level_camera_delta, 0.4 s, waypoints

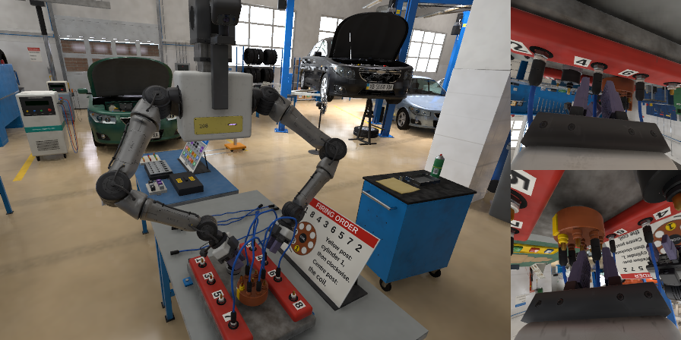R -37 669 784, 64 76 -8, 13 0 99, 22. L 89 706 919, -52 76 -40, 61 0 -79, 23. Base. Camera 849, 1 37 93, 100 -4 0

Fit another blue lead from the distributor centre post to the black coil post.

R431477544501485513508 L513462591508505489516 B500500500
